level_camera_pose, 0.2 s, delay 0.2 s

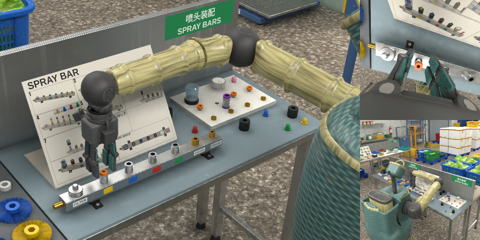R -167 958 1274, 0 100 1, 78 0 62, 38. Base. Camera 1050, 2 54 84, 100 -4 0
R458740568500600501578500562038 B500500500

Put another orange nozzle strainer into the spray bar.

R468733579500600501578500562038
